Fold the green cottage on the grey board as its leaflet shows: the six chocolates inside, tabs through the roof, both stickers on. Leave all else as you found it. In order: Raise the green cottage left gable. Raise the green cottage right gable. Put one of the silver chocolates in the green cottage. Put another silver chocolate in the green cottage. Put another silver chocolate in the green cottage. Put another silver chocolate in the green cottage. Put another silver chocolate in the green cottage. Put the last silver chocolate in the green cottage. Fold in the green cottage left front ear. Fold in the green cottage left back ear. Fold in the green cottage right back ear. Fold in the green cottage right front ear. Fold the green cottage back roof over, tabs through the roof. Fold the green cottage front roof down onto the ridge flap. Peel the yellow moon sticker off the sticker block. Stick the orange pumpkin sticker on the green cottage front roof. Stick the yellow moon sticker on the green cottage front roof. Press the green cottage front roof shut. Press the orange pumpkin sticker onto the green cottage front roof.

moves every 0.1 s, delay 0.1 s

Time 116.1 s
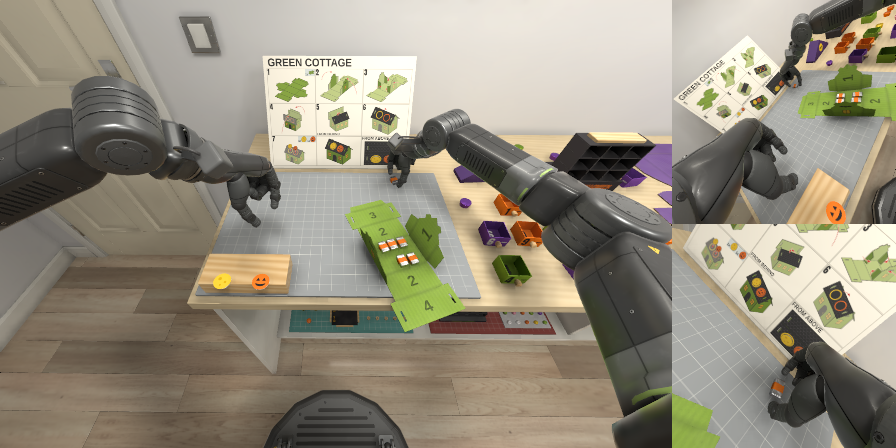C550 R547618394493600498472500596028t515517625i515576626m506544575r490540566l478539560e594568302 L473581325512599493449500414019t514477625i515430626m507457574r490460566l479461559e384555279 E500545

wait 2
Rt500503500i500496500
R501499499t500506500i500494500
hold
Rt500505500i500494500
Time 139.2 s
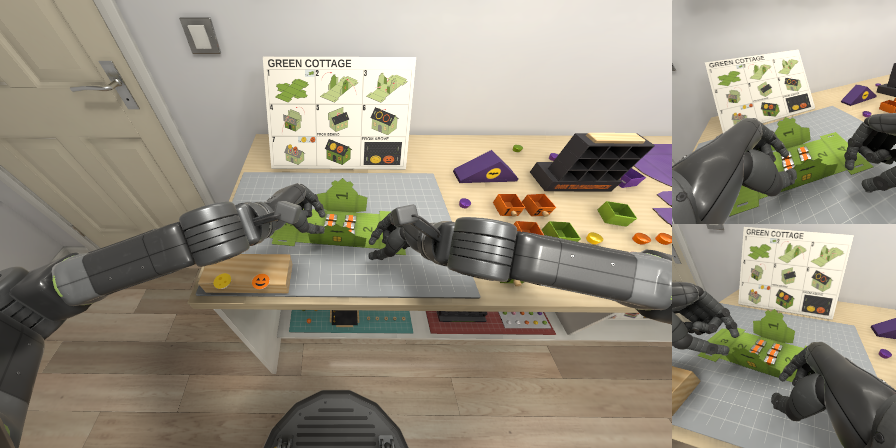C550 R523606324447585505510500600010t515529624i515564626m507543574r490540566l479539560e623573277 L496597334555582518495525403009t515470625i516436625m506457574r490460566l479461560e394585282 E500545

R497504499 L504507498
R494509500 L509515498
R492512500 L512520498500499500500
R493510500 L511517498
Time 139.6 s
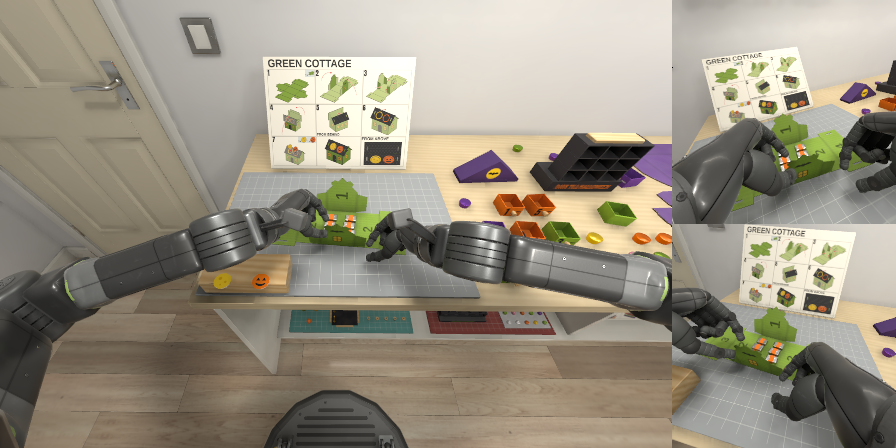C550 R522609324447585505510500600010t515529624i515564626m507544574r490540566l479539560e622576278 L499602334555582518495525403009t515470625i516436625m506457574r490460566l479461560e397588282 E500545

R495506499 L507510498
hold
L500500499
hold
hold
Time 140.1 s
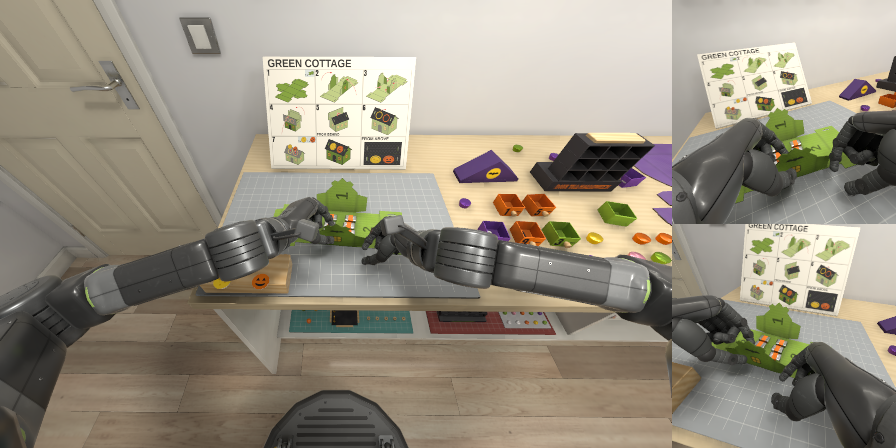C550 R520611324447585505510500600010t515529624i515564626m507544574r490540566l479539560e620577279 L501605334555582519496525403009t515470625i516436625m506457574r490460566l479461560e398591282 E500545

Lt500494500i500504500
hold
Lt500494500
Lt500495500i500504500
Lt500495500i501504501
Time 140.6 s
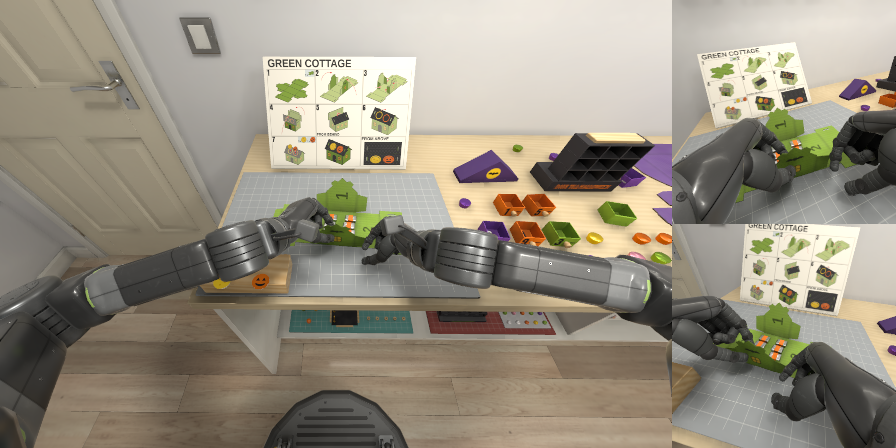C550 R520611324447585505510500600010t515529624i515564626m507544574r490540566l479539560e620577279 L501605334555582519496525403001t515465625i516440625m506457574r490460566l479461560e398591282 E500545

Lt500495500
Lt500495500i501505500
Li501506499
Lt500494498i500507498m500500499r500500499l500500499
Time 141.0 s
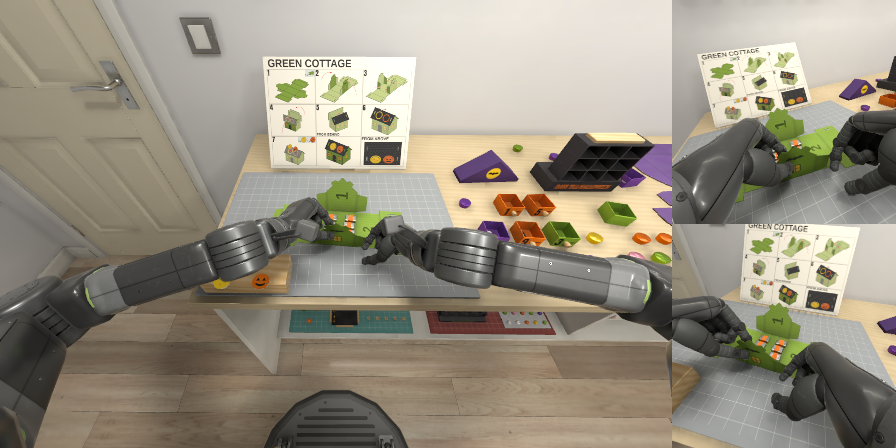C550 R520611324447585505510500600010t515529624i515564626m507544574r490540566l479539560e621577279 L501605334555582519496525403000t515459625i517444626m506457574r490460566l479461560e398591282 E500545

Lt501490496i501510496m500500497r500500497l500500498
Lt501487495i502512495l500500497
Lm500500497r500500497
Li502511496m500500497r500500497l501500497
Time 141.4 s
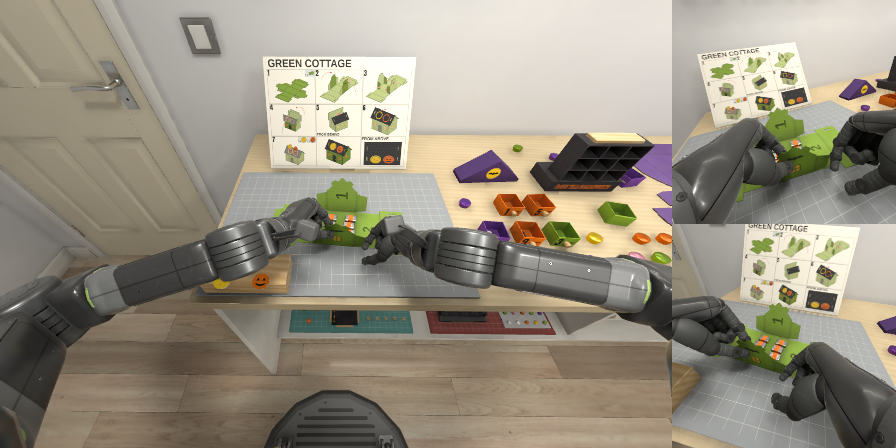C550 R520611324447585505510500600010t515529624i515564626m507544574r490540566l479539560e621577279 L501605334555582519496525403000t515458624i517446625m506457571r491460563l479461557e398591282 E500545

L500500499m500500497
R500499501 L500502499m500500497r499500497l501499498
R500498503 L500504499m500500497r499500497l500500498
R499498506e499496504
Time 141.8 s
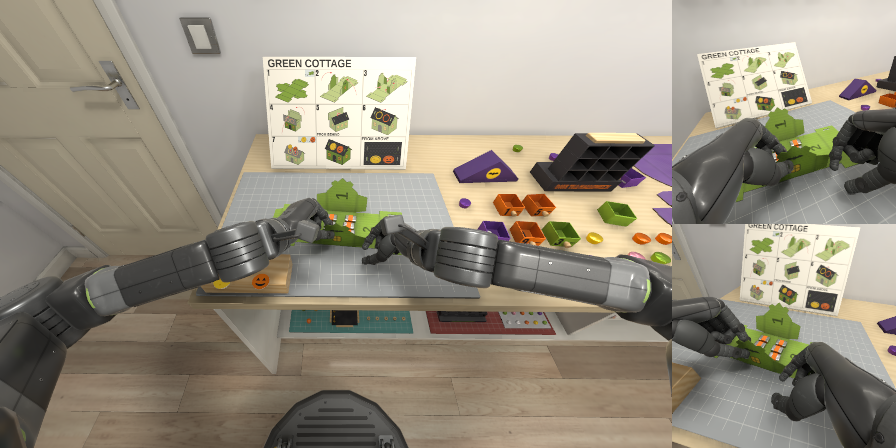C549 R521610325447585505510500600010t515529624i515564626m507544574r490540566l479539560e620577279 L501606334555581519496526403000t515457624i517446625m506457567r490460560l479460554e398591282 E500545

R499498511 L500503500t501489496m500500497r500499497l500500498
R499498515
R498497517
R495497517i499501500 Lm500499498r500499498l500499499
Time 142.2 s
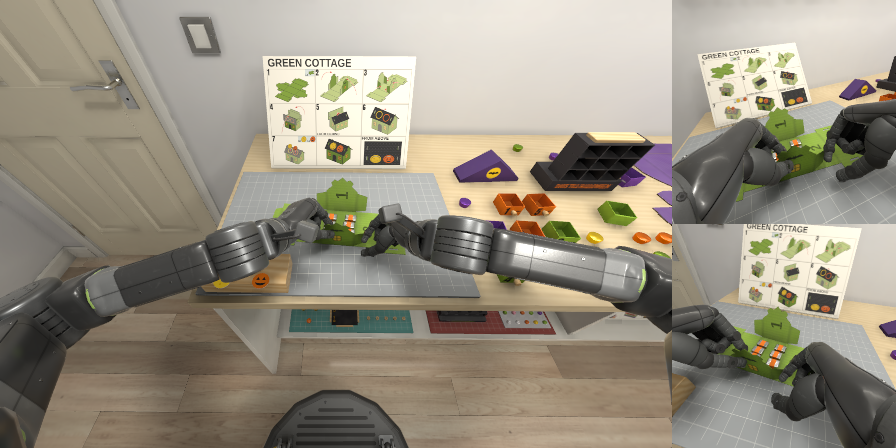C550 R520609331447585505510500600009t515529624i516563626m507544574r490540566l479539560e619575281 L501605334555581519496526403000t516457624i517446626m506456565r490459558l479460552e398591282 E500545

R489497516
R485498511i499502500
R483499505 Lm500499499r500498499l500499499
R484499497
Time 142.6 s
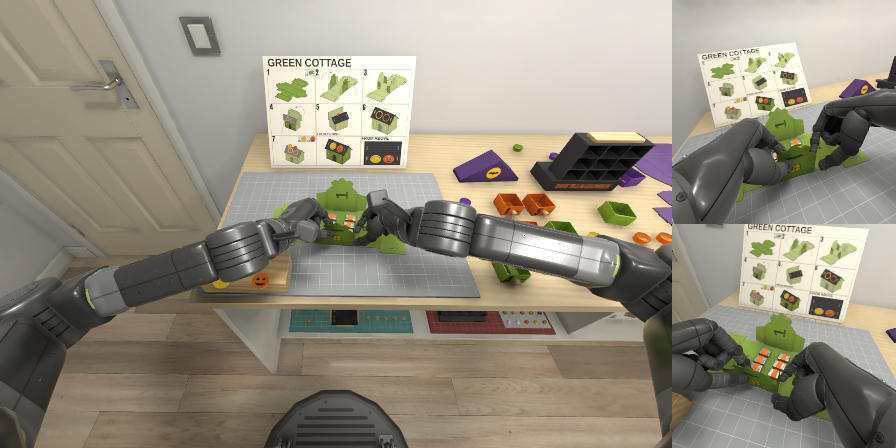C550 R515609335447585505510500600010t515529624i515564625m507544575r490540566l479539560e614576286 L501605334555581519496526403000t516457624i517446626m506455563r490458556l478459551e398591281 E500545

R485500491
R489500489e492501506 L500503499
hold
R503499500
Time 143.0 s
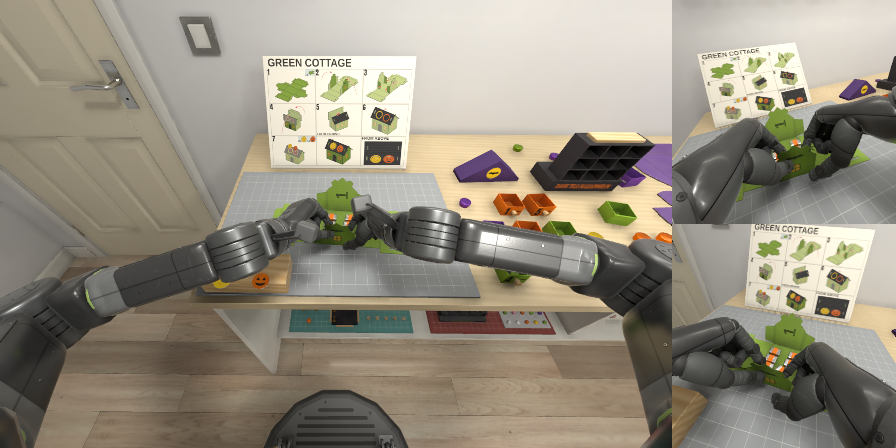C550 R511609332447585505510500600011t515529624i515566626m507544575r490540566l479539560e611577288 L501606334555581519496526403000t516457624i517446625m506455563r490457556l478459551e398591281 E500545

R510499506i500499499
R517497508
R522494505i500499499
R520489498503500500500i500499500
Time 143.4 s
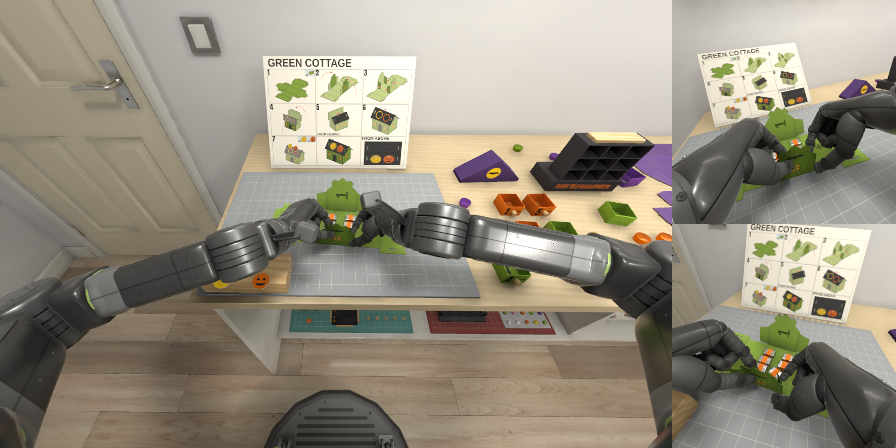C550 R517608334447585505510500600010t515529624i515564625m507544575r490540566l479539560e616575285 L501606334555581519496526403000t516457624i517446626m506455563r490457556l478459551e398591281 E500545

R512484493507501500500i500500501
R500483492511502499500
R487486494512503498500
R479494498512503499500
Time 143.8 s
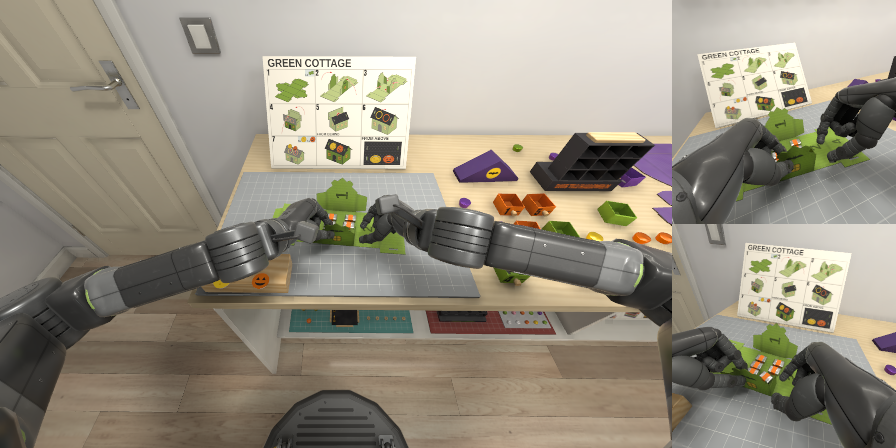C549 R517602332449584518512487598010t515529624i515565626m507544575r490540566l479539560e616576284 L501606334555581519496526403000t516457624i517446626m506455563r490457556l478459551e398591282 E500545

R478502501511502499500e479514514
R481507501509501500500e482513510
R484508501
R489506501
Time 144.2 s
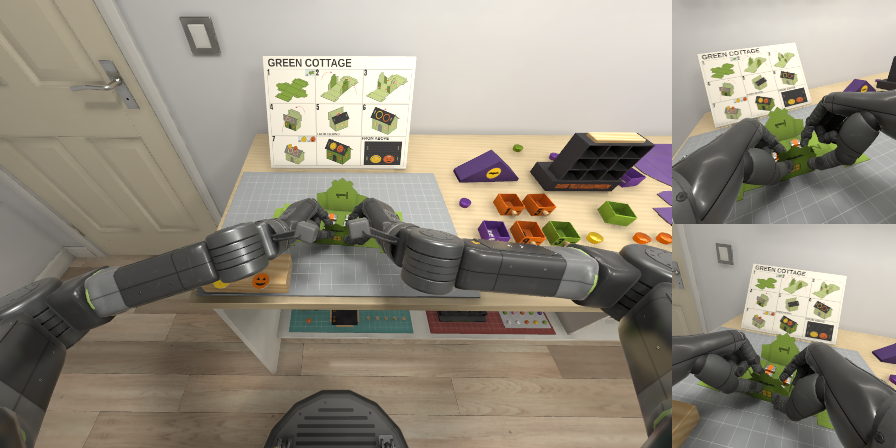C550 R510604333449581528514475596010t515529624i515565626m507544575r490540566l479539560e609581288 L501606334555581519496526403000t516457624i517446626m506455563r490457556l478459551e398591281 E500545

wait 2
Lt500490496r499500500
hold
Rt500502500i500496500 Lt499492497i501509497
Rt500504500i501494500 Lt500497499i500503499r501500500
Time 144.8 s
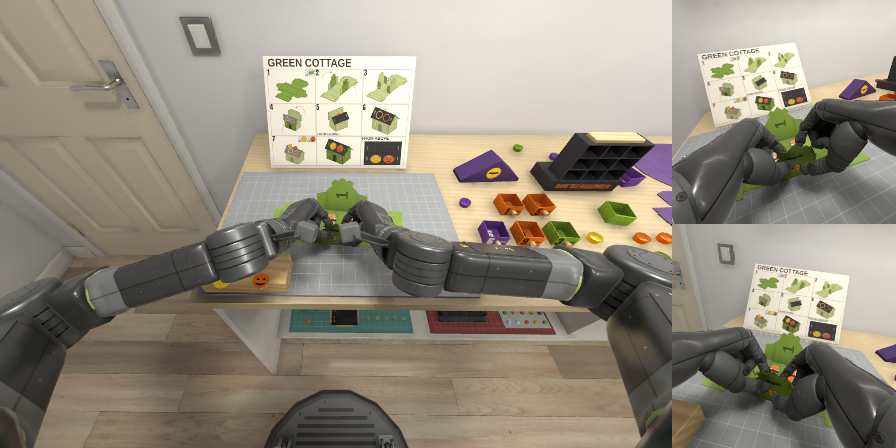C550 R508605333449581528514475596010t515529624i515565626m507544575r490540566l479539560e608582289 L501606334555581519496526403000t516458624i517446625m506455563r490457556l478459551e398591281 E500545

Rt500504500i501494500 Lt500501500i500499500r501500500
Rt500504500i501493500 Li500499500
Rt500504500i501494500 L500502500t500502500i500498500
R500499500t500504500i501494500 Lt500502500i500498500
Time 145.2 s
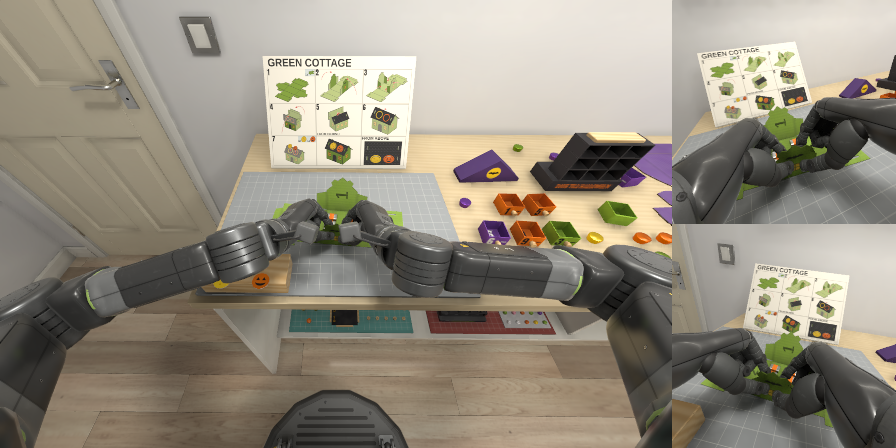C550 R508605333449581528514475596002t515534624i516557626m507544575r490540566l479539560e608582289 L501606334555582519496525403000t516459624i516445626m506455563r491457556l478459551e399592281 E500545

Rt500504500i501495499 Lt500507500i500494500m500500502r500501501l500501501
Rt500504500i500496499 Lt500511500i499491500m500499504r500503503l501502503
Rt500504500 Li499493500m500501505r499502506l500502505
Rt500501499i500498499 Lt499506500m500502507r499501504
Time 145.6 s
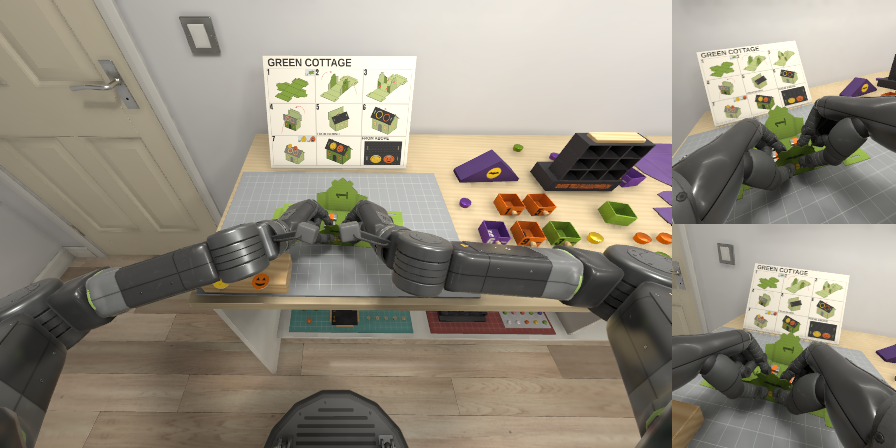C550 R508605333449581528514475596000t515537625i517552626m507544575r490540566l479539560e608582289 L501607334555582519496525403006t516467624i516438626m506454565r491459558l479460553e399592281 E500545

Rt500505498i501493498m500500498r500500498l500500499 Lm500501504r500500503l500500502
Rt501509497i502489496m500500497r500500497l501500497 Lm500499503r500500502l500499503
Rt501510497i502488496m500500497 Lm500500502r500500502
Rt501511497m500500497r500500497 Lm500500502r500500502
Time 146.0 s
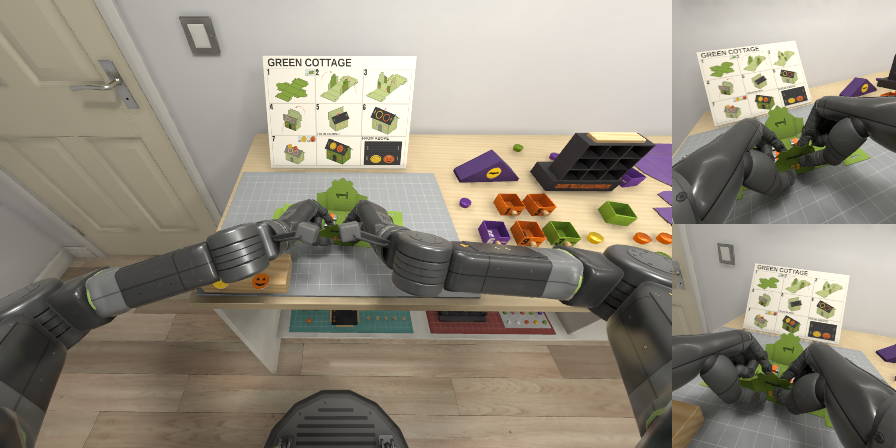C550 R508605333449581528514475596000t515538624i517550625m507544572r490540564l479539558e608582289 L501606334555582519496525403010t515471624i516436626m506455571r490460562l478460557e399592281 E500545

Rt501511496m500500497r500500497l501500497 Lr500500502l501500501
Rm500500497 Lm500500502r500500502
Rm500500497r500500497 L499498499r500500502l501500501
R500500499m500500497r500500497l500500498 L493492500498501500500r500500502l500501501
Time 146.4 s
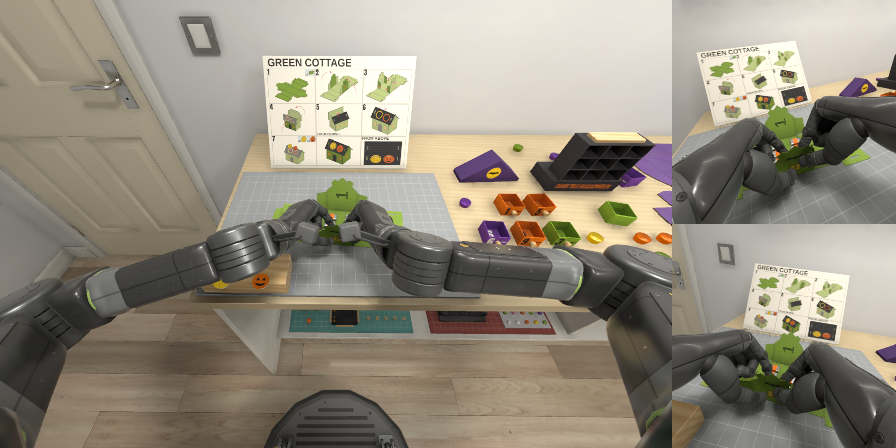C550 R508605333449581528514475596000t515538624i517550625m507544569r490540561l480539555e608582289 L501606334555582519496525403010t515471624i516436626m507456573r490460565l479460558e398591281 E500545

R500501499 L487486500496501500500m500501501e487480501
R500503499m500500497r500501497l500500498 L480485499493502501500e482475498
R500504499 L477490496490502502500
R500504499 L476497490489502501500
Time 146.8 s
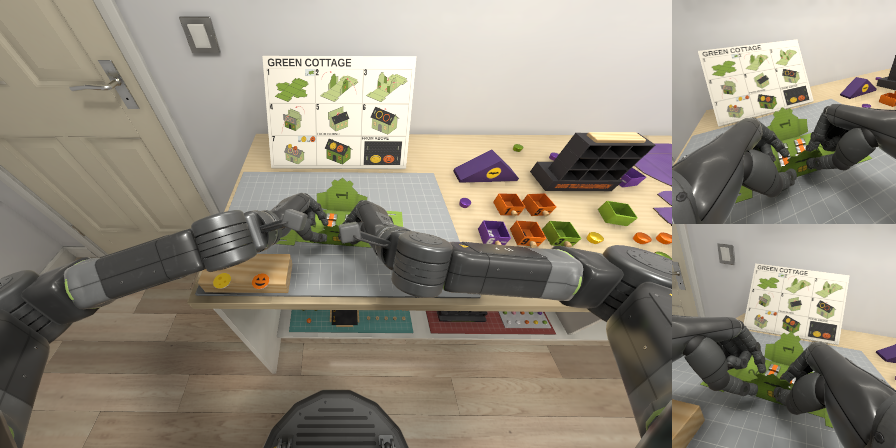C550 R508605333449581529514475596000t515538624i517549625m507544565r491540558l479540553e608582289 L495602333554583512493518402010t515471624i516436626m507457574r490460566l478461559e392583280 E500545

Rm500501498r499501499l500501499 L478504485490502501500
L484511484490502501500
L491515487491502501500
Rr500502499l500501499 L497517493494501501500
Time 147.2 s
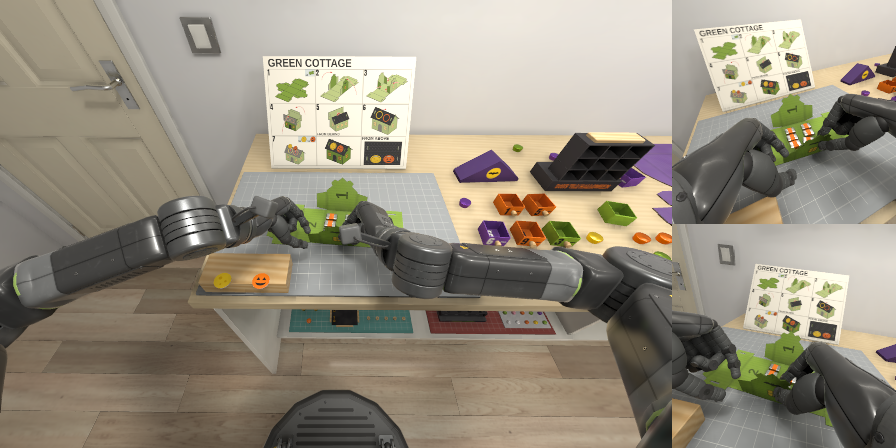C549 R508605333449581529514475596000t516538624i517549625m507545563r490541557l479540552e608582289 L487605328553585498491504400010t515471624i516436626m507457574r490460566l478461559e386580275 E500545

L500516499
L502510503
L503504506
L504499511
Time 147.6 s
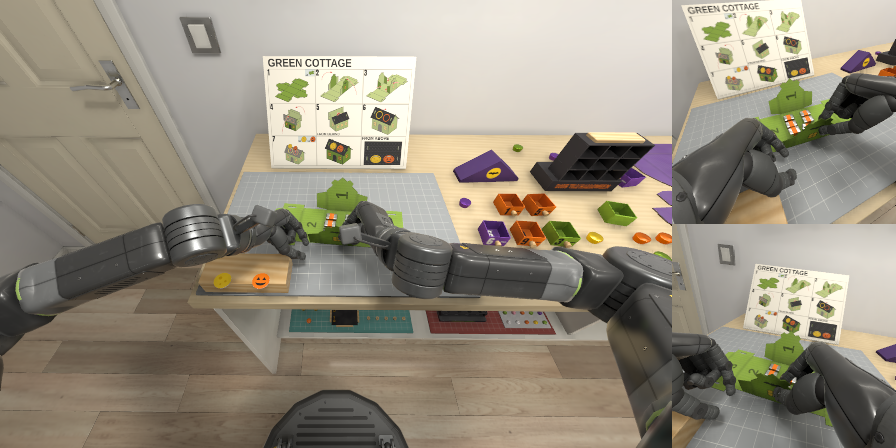C550 R508605333449581529514475596000t516538624i517549625m507545563r490543556l478541551e608582289 L487610327553585495490500400010t515471624i516436626m507457574r490460566l478461559e387582275 E500545

L505498515
L505497517
L507497517i499499500
L511497515
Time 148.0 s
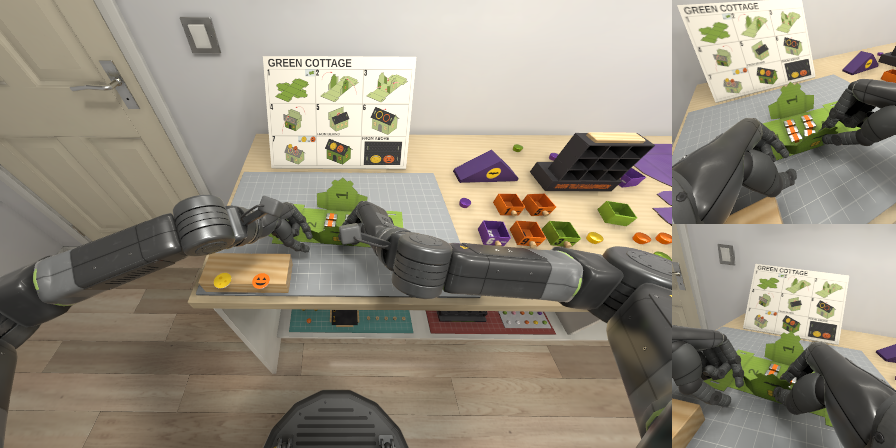C550 R508605333449581529514475596000t516538624i517549625m507545563r490543556l478541551e608582289 L489610333553585495490500400009t515471624i516437625m507457574r490460566l478461559e390582279 E500545

L515497511e513500515
L517498504i499498500
L517499498
L515501491
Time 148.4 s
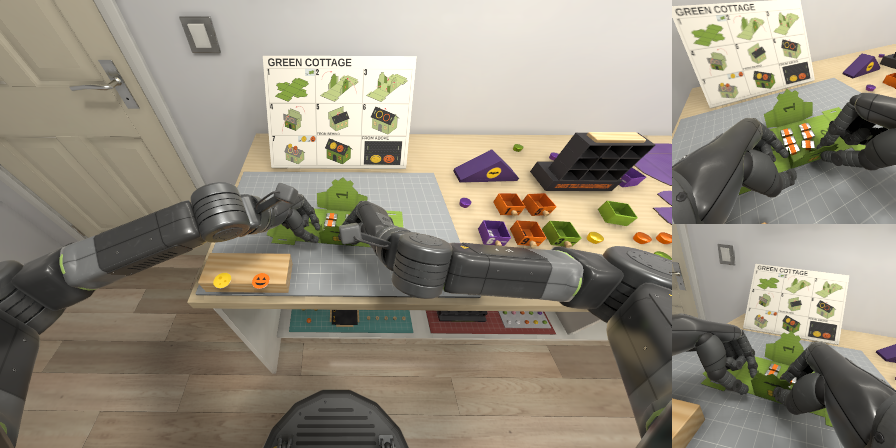C550 R508605333449581529514475596000t516538624i517549625m507545563r490543556l478541551e608582289 L495609336553585495490500400009t515471624i515436625m507457574r490460566l478461559e396583284 E500545

L511501487
L506500490
hold
Li500501500
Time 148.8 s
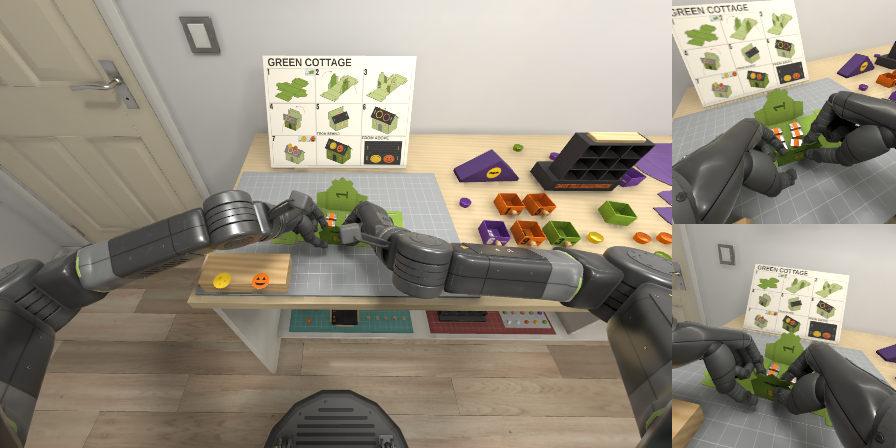C550 R508605333449581529514475596000t516538624i517549625m507545563r490543556l478541551e608582289 L498609333552585495490500400010t515471624i515434625m507457574r490460566l478461559e397584285 E500545

hold
hold
Li500502500
hold
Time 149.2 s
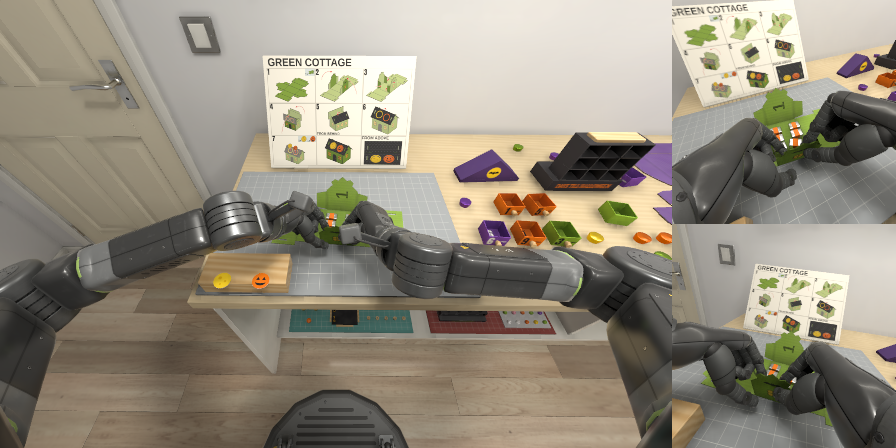C550 R508605333449581529514475596000t516538624i517549625m507545563r490543556l478541551e608582289 L498609333552585495490500400010t515471624i515434626m507457574r490460566l478461559e397584285 E500545

hold
Li500502499
hold
Li500502499
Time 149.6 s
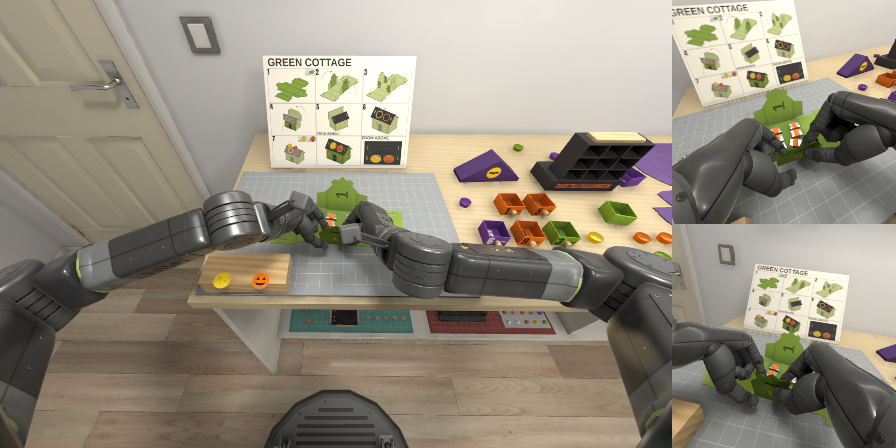C550 R508605333449581529514475596000t516538624i517549625m507545563r490543556l478541551e608582289 L498609333552585495490500400010t515471624i515435626m507457574r490460566l478461559e397584285 E500545

hold
hold
L499499500i500502500
L495498505
R500503501499501499500 L489497510
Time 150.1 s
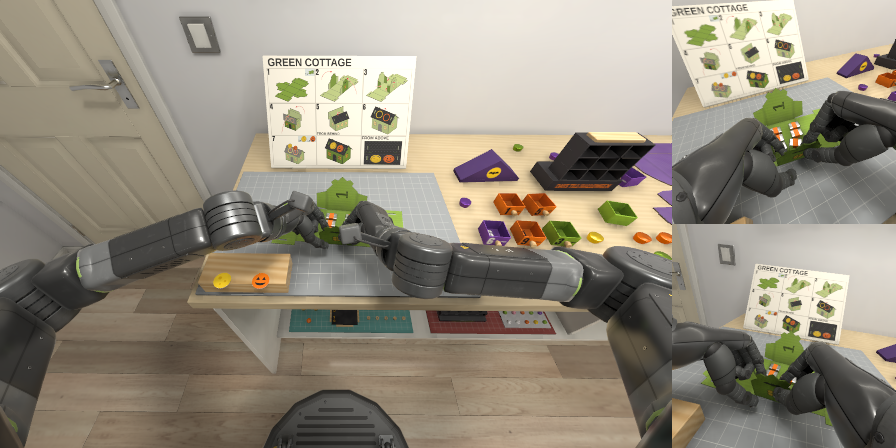C550 R508605333449581529514475596000t516538624i517549625m507545563r490543556l478541551e608582289 L498609333553585495490500400010t515471624i515436625m507457574r490460566l478461559e397584284 E500545

R501503505493501500500 L482495510
R501503509487500501500 L478494506i500499500
R501502511484500501500t499511496 L478492503i500499500
R501503510485500501500 L482491501
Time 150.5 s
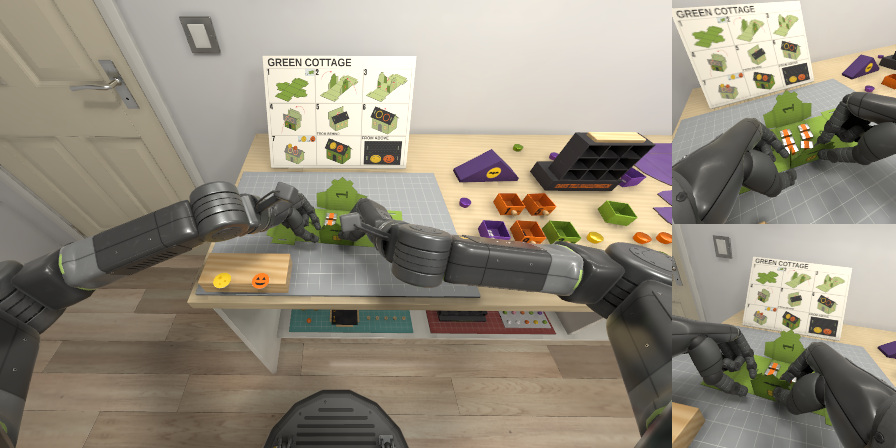C550 R509605335448583520514486598000t516538624i517549625m507545563r490543556l478541551e608579290 L491607336552585495490500400009t515471624i515437625m507457574r490460566l478461559e391581281 E500545

R501503506490500500500 L490494500
hold
hold
hold
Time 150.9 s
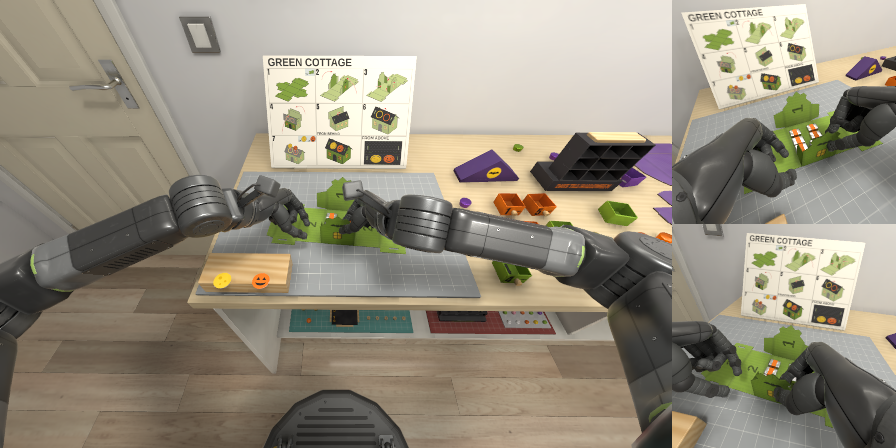C550 R509605337448584511515497599000t515538624i517549625m507545563r490543556l478541551e607578291 L487606336553585495490500400009t515471624i515436625m507457574r490460566l478461559e389579279 E500545

hold
R500502499t499509497i501493497 L494492507
R500501499t500503499i500498499 L489487518
Rt500499500i500501500 L489486532e503488509
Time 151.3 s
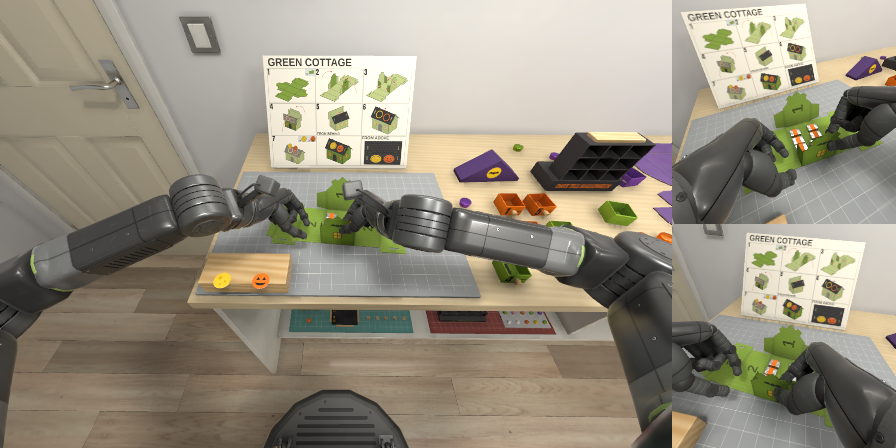C550 R509605337448585510515497599000t515537624i517549625m507545563r490543556l478541551e607577291 L486604338552585495490500400009t515471624i515436625m507457574r490460566l478461559e389578280 E500545

R501501500i500502501 L494490542e511491516
R502499499t500499500i499503501 L499494549e518495521
R503497499t500499499i499504501 L503498549e523498523
R505492498t500495500i499508501m500500502r500499501l500499501 L506502549
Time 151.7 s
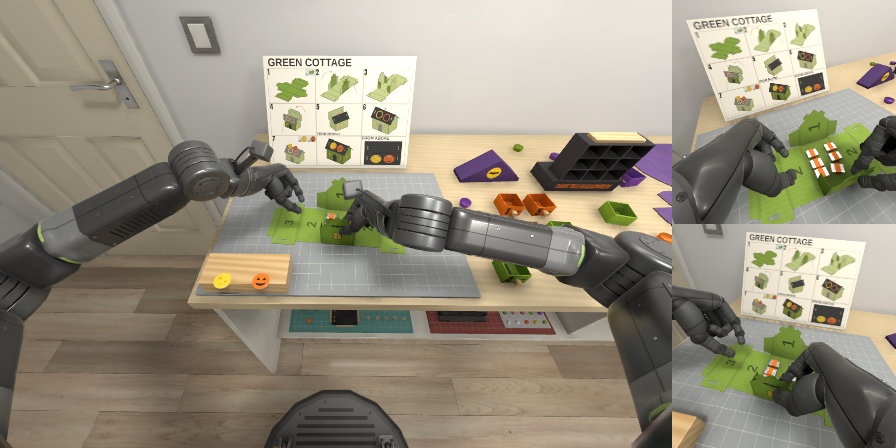C550 R509605337448585510515497599000t515535624i517550625m507545563r490543556l478541551e608577291 L484601356553585494490500401009t515471624i515436625m507457574r490460566l478461559e396575287 E500545

R507487498t500490500i498518501m500499506r500497503l501498503e506490499 L509504547
R510483497i498517501r500498506l500498505e509487498 L513509539
R512481498499500500500t500496500m500500506r500499504e510486497 L514511528
R513480505498500500500t500501500i500502499m500501504r500500503l500500502 L510508514
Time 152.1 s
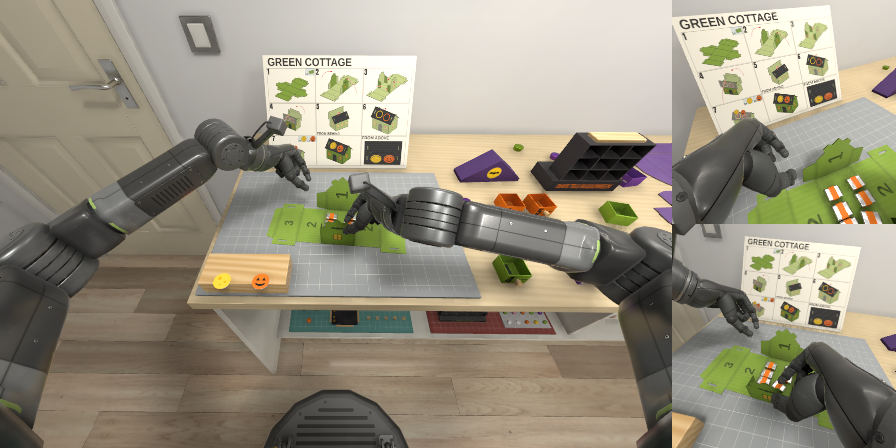C550 R512600336448585510515497599013t515526624i515565627m507544569r490540560l478539555e611572290 L488604374553585494490499401009t515471624i515436625m507457574r490460566l478461559e407576295 E500545

R512481515498500501500t500503500i500498499m500500502r500500502l501500502 L504502505
R510486529496500501500t500503500m500500502
R508490541495500500500r500500502
R505496548494500500500m499500502r500500502l500500502
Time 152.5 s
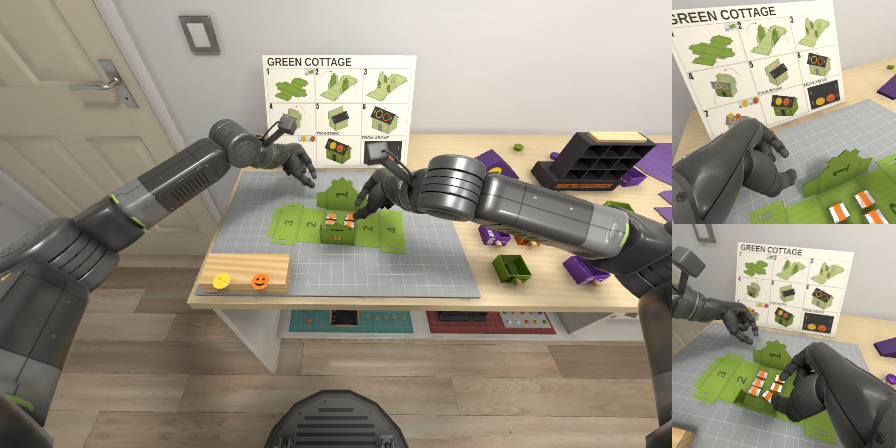C550 R517593347447585505515503599010t515529624i515565626m507544572r490540563l479539557e611568291 L489605376552585495490500400009t515471624i515436625m507457574r490460566l478461559e408576297 E500545

R503500549494500501500r500500502e483494514
R499506541496500501500r500500502l500500502e482497513
R497509531497500500500m500500501r500500502
R497507516 L500499498
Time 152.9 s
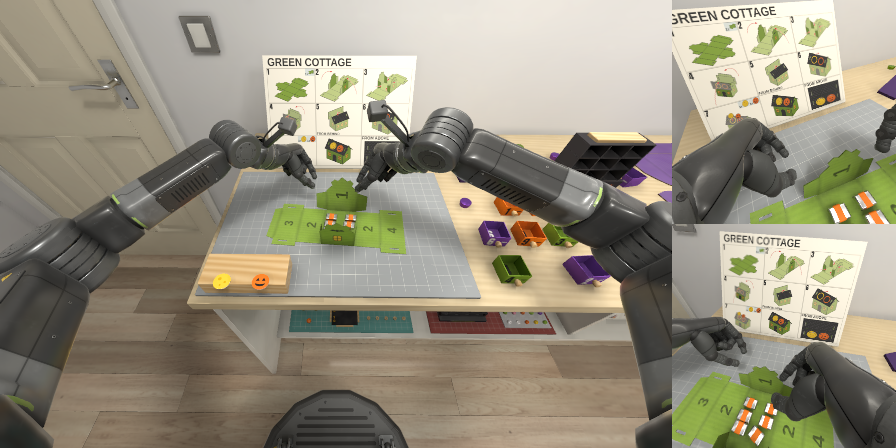C550 R518595363447585499514510599010t515529624i515564625m506544573r490540565l479539559e604567296 L489606376552585495490500400009t515471624i515436625m507457574r490460566l478461559e408576296 E500545

hold
R500500499
hold
hold
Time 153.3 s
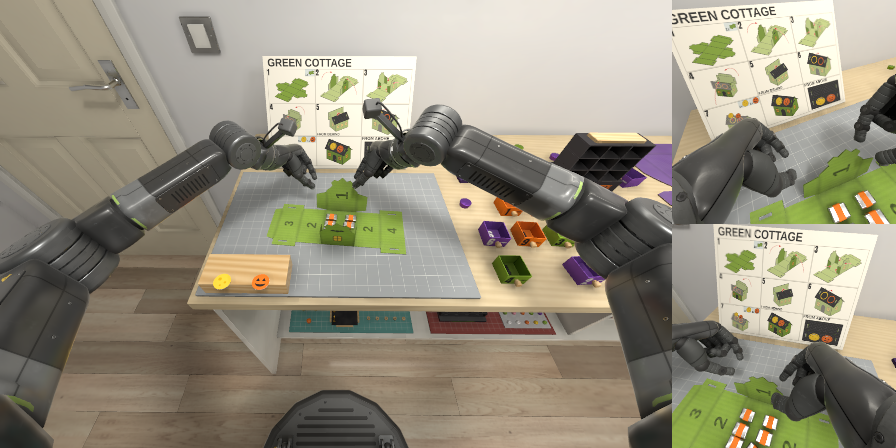C550 R517596366447585498514511598010t515529624i515564625m506544574r490540566l479539559e603568296 L489606376552585495490500400009t515471624i515436625m507457574r490460566l478461559e408576296 E500545

R495507501 L503504499
R490515502 L506509499
R487520501499500500500 L507512499
R488517501 L506511499500499500500
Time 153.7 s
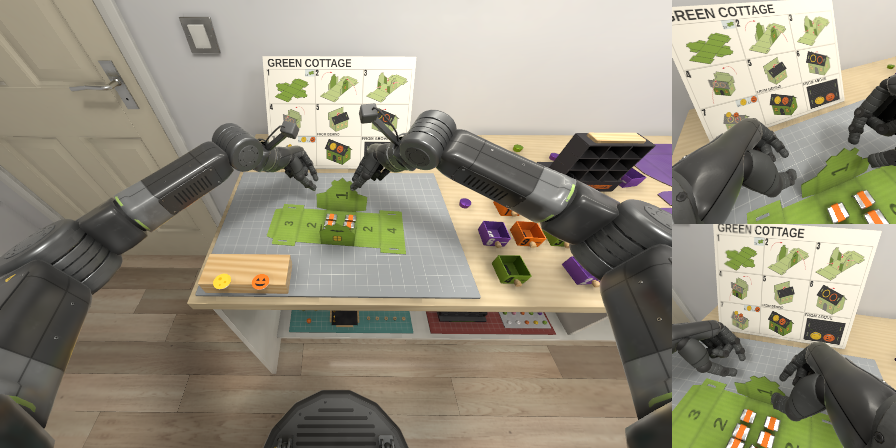C550 R515601366447585498514511598010t515529624i515564625m506544574r490540566l479539559e601570298 L491608376553585495490500400009t515471624i515436625m507457574r490460566l478461559e410578296 E500545

R493510500 L504506499
R497503499
hold
hold
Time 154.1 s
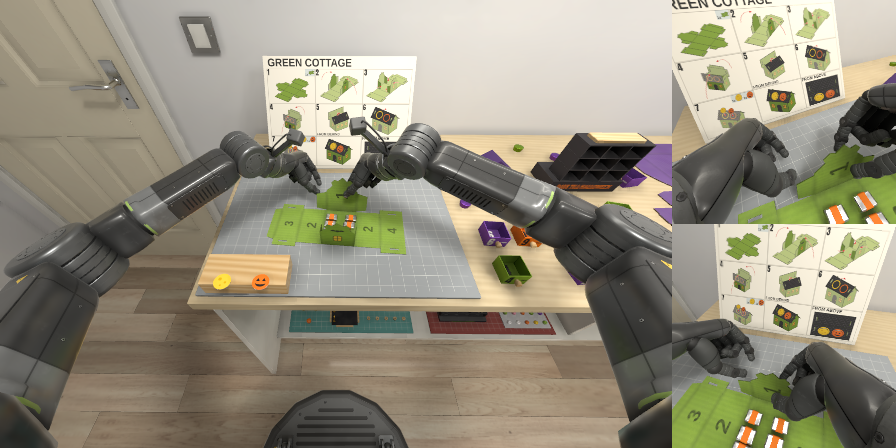C550 R512604367447585498514511598010t515529624i515564625m506544574r490540566l479539559e599572298 L492611376553585495491500400009t515471624i515436625m507457574r490460566l478461559e411579296 E500545

hold
Rt499502500i500497500
Rt500504500i501495500
Rt500504500i501495500
Rt500504500i500494500
Rt500504500i500495500
